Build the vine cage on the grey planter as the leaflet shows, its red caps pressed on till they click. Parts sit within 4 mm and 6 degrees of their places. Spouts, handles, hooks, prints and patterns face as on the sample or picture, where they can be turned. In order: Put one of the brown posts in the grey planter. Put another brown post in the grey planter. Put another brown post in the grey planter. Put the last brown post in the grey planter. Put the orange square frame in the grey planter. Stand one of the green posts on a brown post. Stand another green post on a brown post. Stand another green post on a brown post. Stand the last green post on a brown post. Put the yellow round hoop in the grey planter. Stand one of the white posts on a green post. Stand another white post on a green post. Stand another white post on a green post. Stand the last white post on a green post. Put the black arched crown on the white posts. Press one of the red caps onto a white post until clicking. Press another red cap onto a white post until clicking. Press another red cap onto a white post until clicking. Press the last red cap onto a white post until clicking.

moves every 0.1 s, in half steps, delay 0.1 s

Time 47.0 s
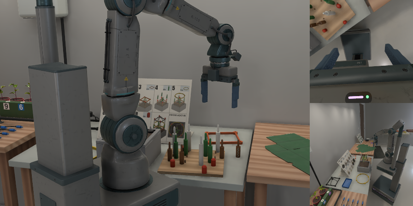C513 R551578568499600500570500429110e479489529

R483520522
R466538542501502498500
R451552561502504497460
R438566576505506496460
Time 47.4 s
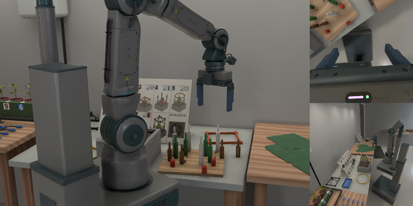C513 R548582572500600500570500428110e479489529

R435572584506508495460
R433574587506510495460
R433572587507510493460
R431572586507508493487
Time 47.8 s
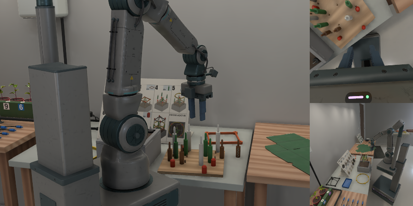C513 R534598591504600503565500424028e482489534

R431574586506508495500
R433576587506508495500
R434574586506510495500
R437570578506508495500
